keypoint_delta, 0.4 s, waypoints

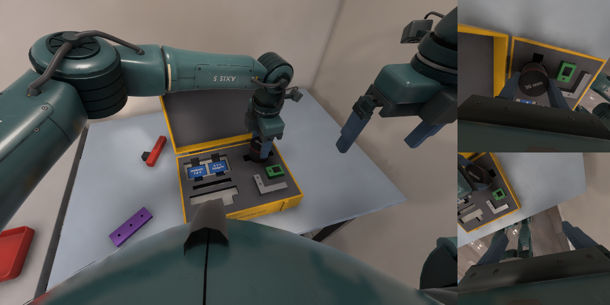R 246 234 216, 1 100 0, 100 -1 8, 110. L 86 401 356, 1 100 0, 27 -1 -96, 54. Base. Head -5 50. Camera 506, 0 77 64, 100 0 0

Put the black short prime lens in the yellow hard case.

R500500500 L502507500496501509501500489 B500500500
